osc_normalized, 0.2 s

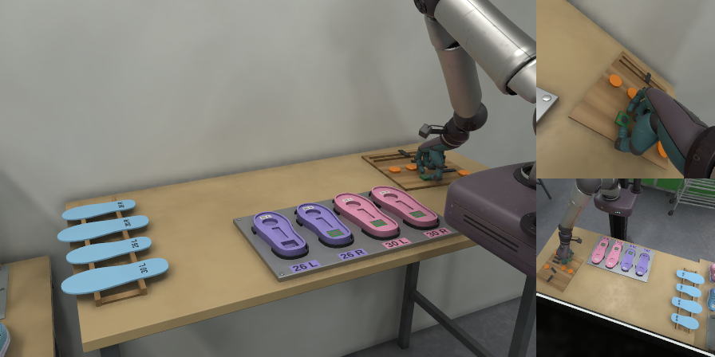R 540 -144 12, 0 0 -100, 100 -10 0, 18, tips 17 24 106, 17 70 107, 6 44 74, -10 40 66, -22 39 60. Base. Camera -457 739 555, 85 -35 -40, -38 -92 -1

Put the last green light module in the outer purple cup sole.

[-0.001, 0.002, -0.011, 0.000, 0.000, 0.000, 0.62, 0.000, 0.000, 0.000, 0.000, 0.000, 0.000, 0.000, 0.000, 0.000, 0.000, 0.000, 0.000, 0.000, 0.000, 0.000, 0.000, 0.000, 0.000]
